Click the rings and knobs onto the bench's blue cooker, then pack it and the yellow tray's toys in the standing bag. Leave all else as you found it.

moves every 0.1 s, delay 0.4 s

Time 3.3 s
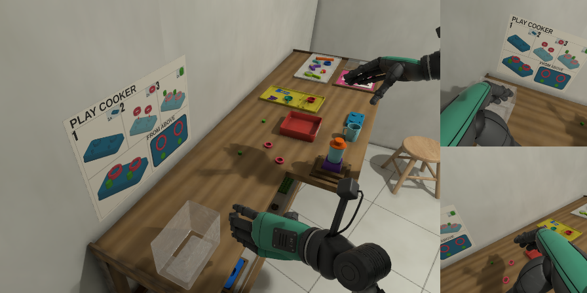C537 R590586428424564489477490597096t515488623i521606624m504606625r487607622l472604602e683628414 L522618352499557582599509495096t515512623i521394624m504394625r487393622l472396602e558658254

hold
Lm500502500
Li498500500m500519499r500511501l500502501
Li496500500m500544485r500542494l502524507
Li495500500m502554462r502563467l506554496
Lm502540457r503550448l507560468
Li498500500m502516470l505537455
Ll501510466
Lm500501494l500500486
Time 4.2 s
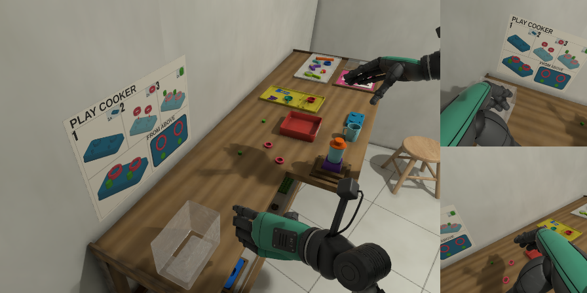C537 R590586428424564489477490597096t515488623i521606624m504606625r487607622l472604602e683628414 L522618352499557582599509495085t515512623i518395624m504429617r487424619l473412608e558658254

Lm500500496r500499495l500499494
L498495497m500500497
L495488491r500500498
L492479485r500500499
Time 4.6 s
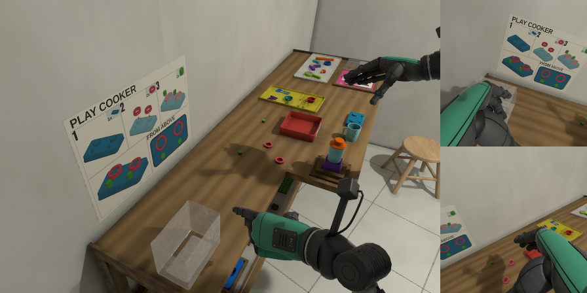C537 R590586428424564489477490597096t515488623i521606624m504606625r487607622l472604602e683628414 L522618352499557582599509495072t515512623i515395624m506456578r490461570l478462563e558658254

L489472479
L486467475
L485463473
L485463474
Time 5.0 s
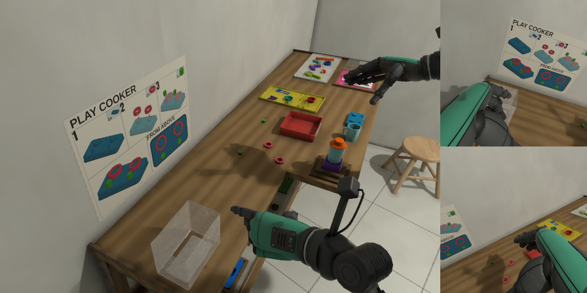C537 R590586428424564489477490597096t515488623i521606624m504606625r487607622l472604602e683628414 L521615350499557582599509495072t515512623i515394624m506456575r490460567l479461560e557657255

L486466476
L489472480
L491478484
L494486490
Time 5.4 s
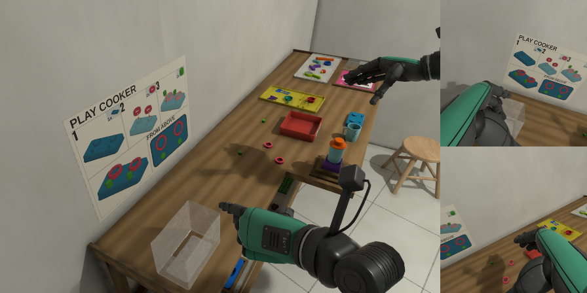C537 R590586428424564489477490597096t515488623i521606624m504606625r487607622l472604602e683628414 L514598338499557582599509495072t515512623i515394624m506456575r490460566l479461560e547649257

hold
L500499499
hold
hold
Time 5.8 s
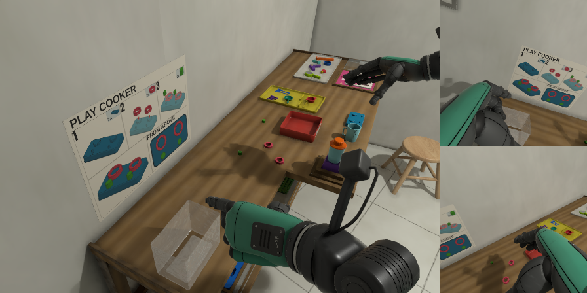C537 R590586428424564489477490597096t515488623i521606624m504606625r487607622l472604602e683628414 L510589331499557582599509495072t515512623i515394624m506456575r490460566l479461560e541644258

B500498499
B502492497
B503483494
B504474490
B506467487
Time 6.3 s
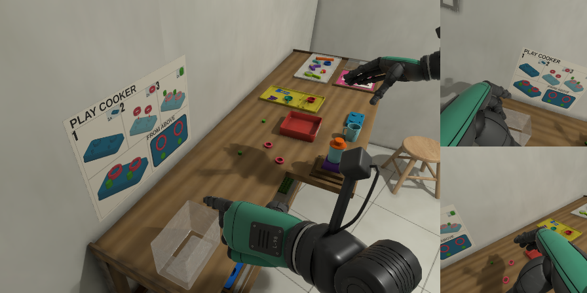C537 R590586428424564489477490597096t515488623i521606624m504606625r487607622l472604602e683628414 L510588331499557582599509495072t515512623i515394624m506456575r490460566l479461560e541643258

B507460485
B508453482
B509446480
B510441478
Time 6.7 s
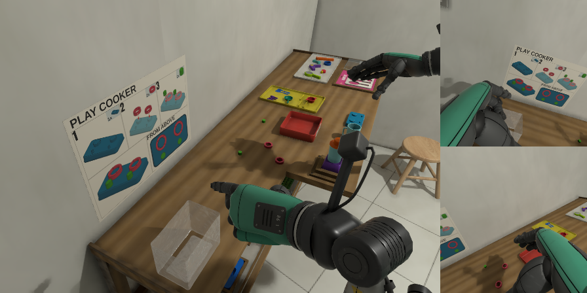C537 R596586437424564491479489597096t515488623i521606624m504606625r487607622l472604602e688628420 L513588341501557582599509493072t515512623i515394624m506456575r490460566l479461560e542643266

B510437476
B511433475
B511431474
B511430473
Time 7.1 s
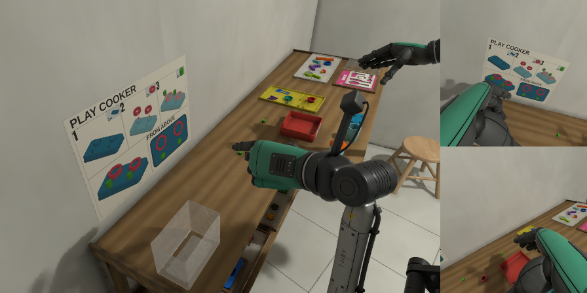C537 R611586459423564495485489598096t515488623i521606624m504606625r487607622l472604602e701628436 L523588368505557582599509487072t515512623i515394624m506456575r490460566l479461560e548643290

B511430473
B512431474
B511433475
B510436476
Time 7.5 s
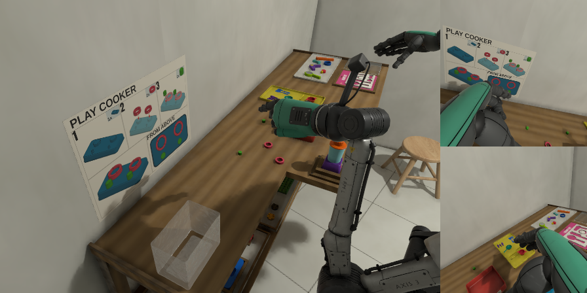C537 R638586492423564501493490599096t515488623i521606624m504606625r487607622l472604602e727628463 L543588409512557581597509479072t515512623i515394624m506456575r490460566l479461560e561643332

B510440478
B510445479
B508451481
B507458484
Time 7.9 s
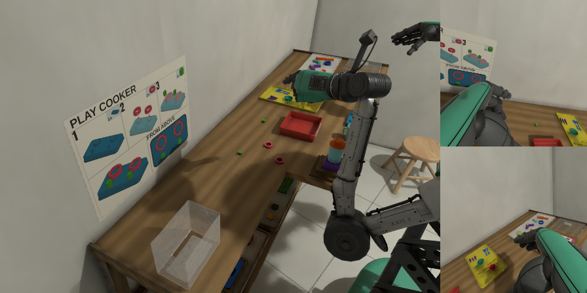C537 R660586516423564507500490599096t515488623i521606624m504606625r487607622l472604602e745628479 L560589440518557580596509472072t515512623i515394624m506456575r490460566l479461560e571643358

B506466487
R499498497 B505474490
B503482493
B502490496
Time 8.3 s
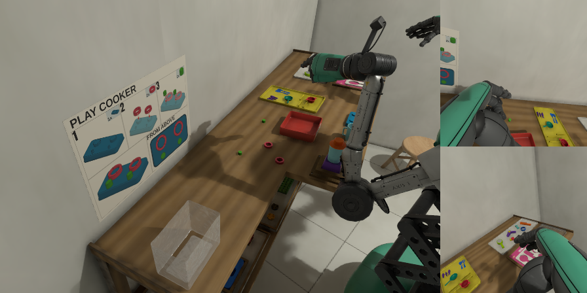C537 R682587537424564511506490599096t515488623i521606624m504606625r487607622l472604602e765628494 L577589466522558579594509467072t515512623i515394624m506456575r490460566l479461560e584643385

hold
hold
hold
hold
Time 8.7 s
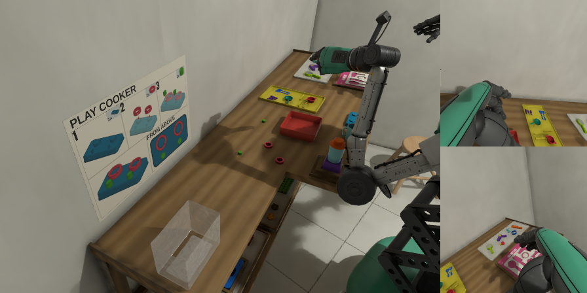C537 R692586545424564513509490599096t515488623i521606624m504606625r487607622l472604602e776628502 L585588478524558578593509464072t515512623i515394624m506456575r490460566l479461560e592643399

hold
hold
hold
hold
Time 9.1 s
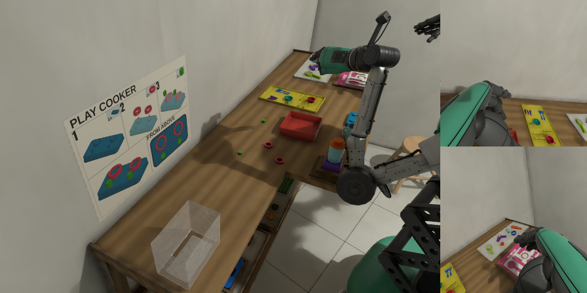C537 R692586544424564513509490599096t515488623i521606624m504606625r487607622l472604602e776628502 L585588477525557578593509464072t515512623i515394624m506456575r490460566l479461560e592643399

L497498497t500495501i500505501
L493498493499500501500t500489502i500510502
L488507490492501503500t500489501i500512501
L485520488486501505500t500489499i500513495e488491476
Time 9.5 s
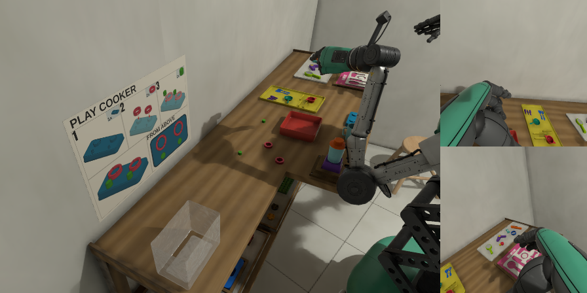C537 R692586545424564513509490599096t515488623i521606624m504606625r487607622l472604602e776628502 L585588478525557578593509464072t515512623i515394624m506456575r490460566l479461560e592643399

L482530485483501505500t500490494i500511491e489492463
L480536482483502505500t499489488i500511484e496497463
L479538481484502506500t501489484i501511487e501502468
L479539482484502506500t501491488i500503493e503503471
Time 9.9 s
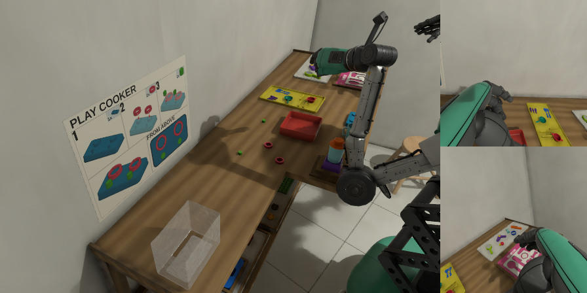C537 R692586545424564513509490599096t515488623i521606624m504606625r487607622l472604602e776628502 L580592474522566571592509462052t515499624i515410625m506456575r490460566l479461560e589641394

L480539483484501506500i500503497
L480539483484501506500t500497497i500502499
L479540482483501505500t500499499i501504499m500500499
L479539482483501505500t500496499i501506499m500500497r500499498l500500498
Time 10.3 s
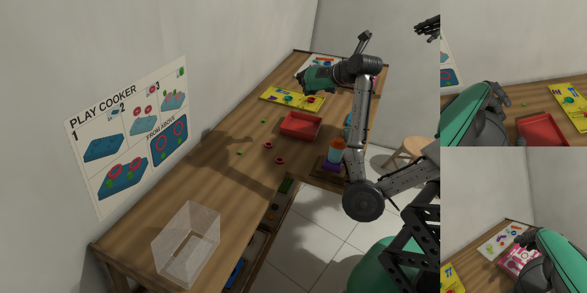C537 R692586544424564513509490599096t515488623i521606624m504606625r487607622l472604602e776628502 L571610465518583553590507458030t516485609i516423608m506456575r490460566l479461560e588641379

L479539483484501506500t500499500i500500501m500501500r500499500l501500500
L480540483484502506500m500500501r500500501
L481540484483502506500i499497500l500500501
L482538485483501506500
